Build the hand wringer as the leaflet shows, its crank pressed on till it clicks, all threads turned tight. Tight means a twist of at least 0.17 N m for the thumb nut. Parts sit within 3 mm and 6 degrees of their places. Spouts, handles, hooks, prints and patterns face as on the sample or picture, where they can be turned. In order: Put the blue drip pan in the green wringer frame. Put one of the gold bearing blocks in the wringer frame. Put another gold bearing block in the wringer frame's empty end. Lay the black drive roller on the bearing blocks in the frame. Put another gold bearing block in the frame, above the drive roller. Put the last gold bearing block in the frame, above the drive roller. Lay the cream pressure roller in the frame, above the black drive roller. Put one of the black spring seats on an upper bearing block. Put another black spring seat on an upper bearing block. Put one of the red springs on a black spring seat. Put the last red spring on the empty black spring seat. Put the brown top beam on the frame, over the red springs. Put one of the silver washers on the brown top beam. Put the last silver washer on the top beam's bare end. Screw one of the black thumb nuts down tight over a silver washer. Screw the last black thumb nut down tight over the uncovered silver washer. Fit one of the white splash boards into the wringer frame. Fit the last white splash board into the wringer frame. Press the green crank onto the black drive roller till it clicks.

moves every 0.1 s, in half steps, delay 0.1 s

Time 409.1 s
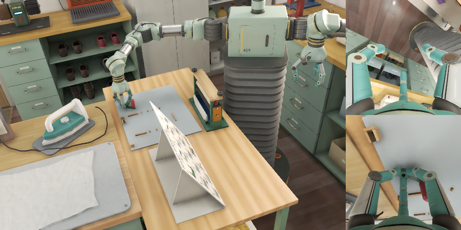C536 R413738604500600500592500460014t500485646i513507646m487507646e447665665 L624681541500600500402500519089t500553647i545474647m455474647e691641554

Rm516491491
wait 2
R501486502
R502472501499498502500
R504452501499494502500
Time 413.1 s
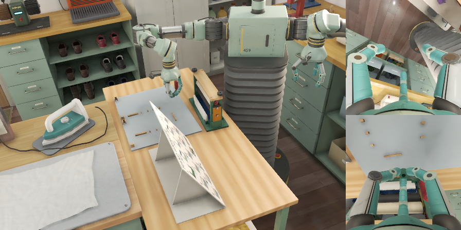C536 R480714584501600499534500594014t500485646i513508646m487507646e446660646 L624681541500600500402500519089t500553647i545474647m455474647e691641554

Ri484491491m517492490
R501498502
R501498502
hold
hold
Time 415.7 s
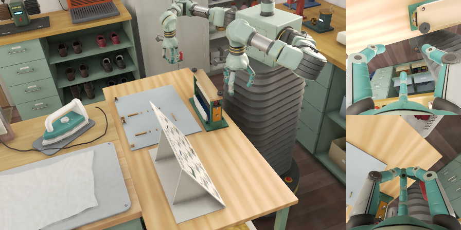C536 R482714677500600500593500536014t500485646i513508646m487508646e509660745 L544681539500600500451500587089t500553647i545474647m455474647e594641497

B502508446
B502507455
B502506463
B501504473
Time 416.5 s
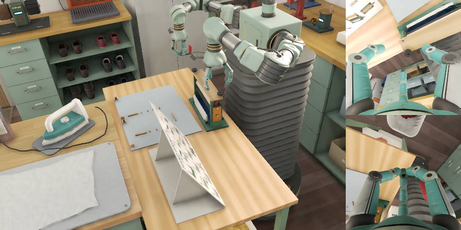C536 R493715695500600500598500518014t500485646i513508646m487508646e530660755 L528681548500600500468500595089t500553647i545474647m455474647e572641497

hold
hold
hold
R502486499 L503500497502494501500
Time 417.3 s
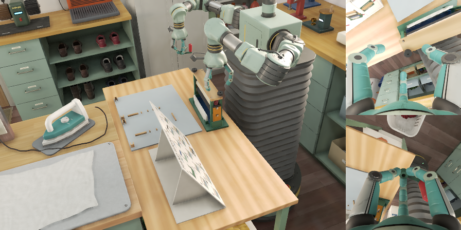C536 R493710695501600498598500520014t500485646i513508646m487507646e530659755 L529682548500600503459497591089t500553647i545474647m455474647e575643495

R513480460470470496500 L507510483516458501500
R514494452468466497500 L507510483516456501500
R514500450465466498500 L507512483517454499500
R514504450465466500500 L507512483517456499500
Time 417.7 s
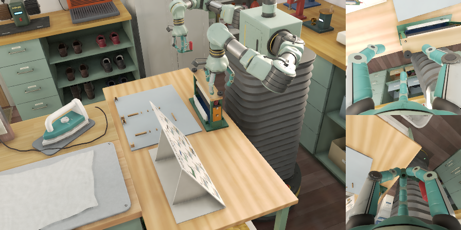C536 R495707687505598482593503537014t500485646i513508646m487507646e531660756 L529683545497599512438489578089t500553647i545474647m455474647e579649492

R514508452465468500500i484491490m517492490 L507512483518456497500
R514510452464468502500 L509510484518456497500
R514510452463468504500 L509510484518456495500
R514510452465468507500 L509510484519456493500
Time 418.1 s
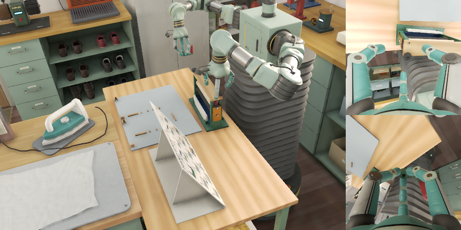C536 R497709678510592463584512553014t500485646i513507646m487508646e533662757 L530686543495597522420483557089t500553647i545474647m455474647e585655489

R514512452464470509500 L507512483521456493500
R514514452464472511500t500507497i488494493m512493493 L507512483521458491500
R516514452462472510500 L507512483519458491500
R516512452461472512500 L507510483520458489500
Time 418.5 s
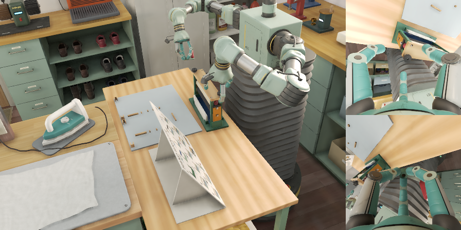C536 R499711669514583446572529563014t500485646i513507646m487508646e533664758 L531688540492595532407482532089t500553647i545474647m455474647e591660487

R513512454461474514500 L507510483520458489500
R513514454462476516500 L507510483520458487500
R514514452462476516500 L508512486520460487500
R514514452462478516500 L506512485521460485500
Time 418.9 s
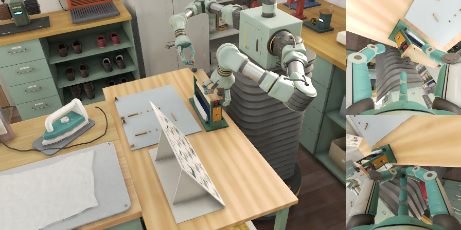C536 R501714661517570431558550564015t500485646i513507646m487508646e533666757 L531690537490591541401487505089t500553647i545474647m455474647e597664486

R514514452460478518500 L506512485521460483500
R514514452459480520500 L507512483521460483500
R514514452461482520500 L508512486521462483500
R514514452460484522500 L508512486522462481500
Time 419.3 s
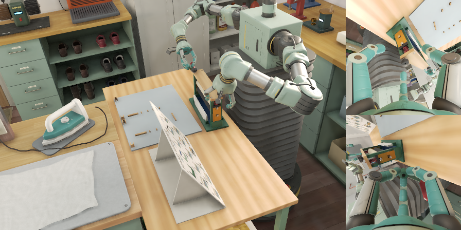C536 R503716652521554418544570557015t500485646i513507646m487508646e531670756 L532693535488586549402497480089t500553647i545474647m455474647e602668485

R514514452460484522500 L506512485522462481500
R514516452460486524500e475536478 L506512485522462479500
R514516452460486524500 L506512485522464479500
R514516452460490524500 L508512486523466477500
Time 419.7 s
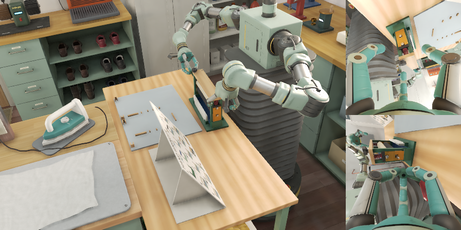C536 R505719643523536410529586542015t500485646i513507646m487508646e527676752 L533695533485581557410513459089t500553647i545474647m455474647e608670485

R514516452459490526500 L506512485523466477500
R516516452459494526500 L506512485522466475500
R516518452459494526500 L506514487522466475500
R512516458462496523500 L508514488522466473500
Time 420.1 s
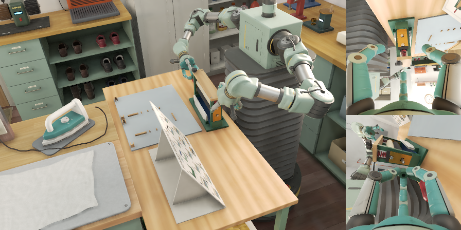C536 R507721634524517405513597521015t500485646i513507646m487508646e524687748 L534697530484574565423532445089t500553647i545474647m455474647e612671484

R510514465469498520500 L507514490524468474500
R509510476477500514500 L505514489524470474500
R507508483485500510500i488495494 L505514489524470474500
R506504487490500506500 L507516490525470472500
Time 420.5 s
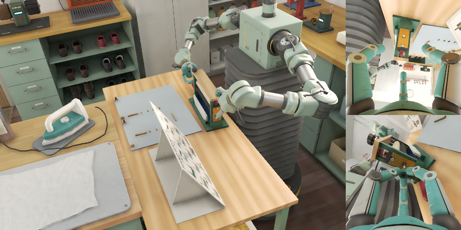C536 R509724628525502403502600503015t500485646i513507646m487508646e524697743 L534700528482567572441551437089t500553647i545474647m455474647e615673485

R505502491 L507516491525472472500
R504502495 L504518493525472470500
R502500499499500502500 L504518495523474469500
L502518499524474467500
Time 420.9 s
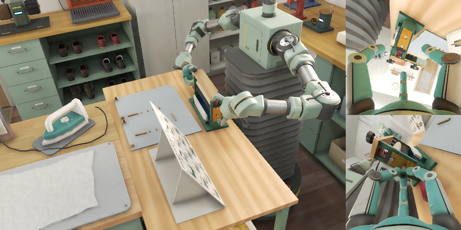C536 R509725626525500403501600500015t500485646i513508646m487508646e524699742 L535703526480559578463569438089t500553647i545474647m455474647e617674485

R502498501 L503516503526476468500
L502516509526476468500
L501514513526476468500
L499512516524478465500
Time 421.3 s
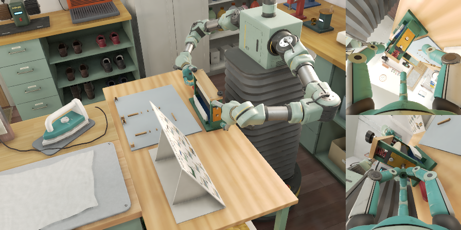C536 R509725626525500403500600500015t500485646i513508646m487508646e524699742 L535706527479551584487583446089t500553647i545474647m455474647e618676485

L496508522524480467500
L490512549519486476500
L484516570513492485500
L488514565506496493500
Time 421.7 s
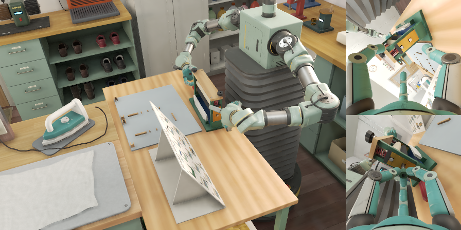C536 R509725626525500403500600500015t500485646i513508646m487508646e524699742 L534708532478543587508590458089t500553647i545474647m455474647e617679485

hold
hold
L501498502
hold
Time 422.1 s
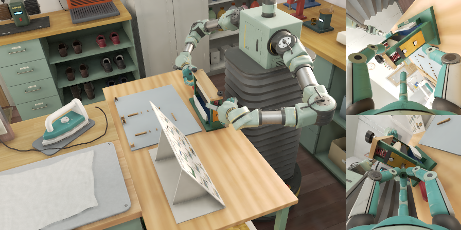C536 R509725626525500403500600500015t500485646i513508646m487508646e524699742 L532710538478542588511591459089t500553647i545474647m455474647e616680486

L500498506
L495504526
L491508547
L490510549
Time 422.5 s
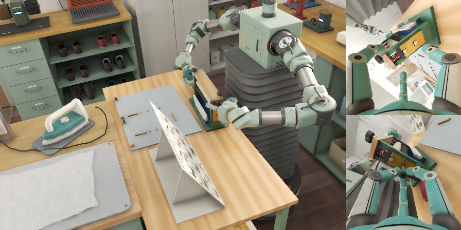C536 R509725626525500403500600500015t500485646i513508646m487508646e524699742 L531710540477542588511591459089t500553647i545474647m455474647e615681486

L494506536
L496502520
L499500512
L500500508
